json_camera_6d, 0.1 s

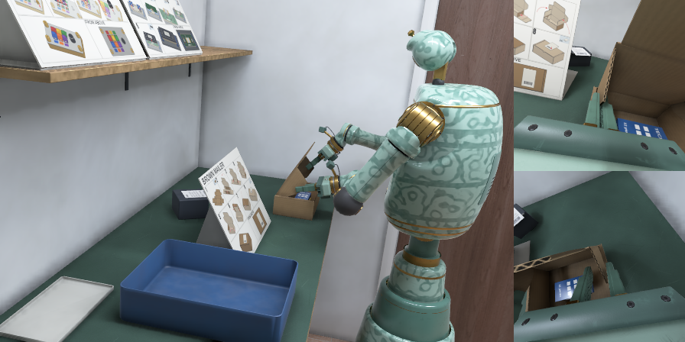R 219 -22 2059, -71 60 36, 30 -20 93, 25. L 158 67 1875, -96 12 26, 22 -26 94, 2. Base. Camera 1499, 8 -96 -27
{"right": {"position": [0.219, -0.022, 2.059], "rotation": [-0.635, -0.771, 0.039, 0.301, -0.200, 0.932], "gripper": 0.025}, "left": {"position": [0.158, 0.067, 1.875], "rotation": [-0.184, -0.957, -0.224, 0.219, -0.262, 0.940], "gripper": 0.002}, "base": [0.000, 0.000, 0.000]}

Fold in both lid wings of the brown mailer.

{"right": {"position": [0.240, -0.047, 2.057], "rotation": [-0.691, -0.722, -0.045, 0.223, -0.271, 0.936], "gripper": 0.033}, "left": {"position": [0.159, 0.067, 1.875], "rotation": [-0.182, -0.957, -0.227, 0.220, -0.265, 0.939], "gripper": 0.000}, "base": [0.000, 0.000, 0.000]}
